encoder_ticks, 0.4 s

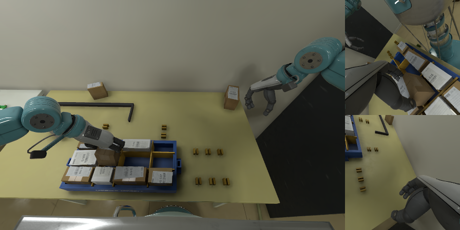R joints 75 61 -69 102 79 -79 9, 469 -310 217, -30 -17 -94, 81 47 -34, 46, tips 15 16 124, 21 77 126, 4 77 125. L joints 49 72 -62 129 81 -60 -44, 338 240 144, 15 17 -97, 1 98 17, 61, tips 15 -8 125, 21 -84 125, 4 -84 125. Torso joints 362. Base. Head 1 52. Camera 126 1 612, 62 1 -79, 2 -100 0
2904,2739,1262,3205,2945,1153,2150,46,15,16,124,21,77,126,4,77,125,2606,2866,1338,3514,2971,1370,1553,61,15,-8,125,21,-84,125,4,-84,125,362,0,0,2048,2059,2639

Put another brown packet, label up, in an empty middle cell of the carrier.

2904,2739,1262,3203,2945,1154,2149,46,15,16,124,21,78,126,4,77,125,2505,2938,1311,3533,2906,1564,1492,47,16,-22,124,21,-74,124,4,-79,125,362,0,0,2048,2057,2639
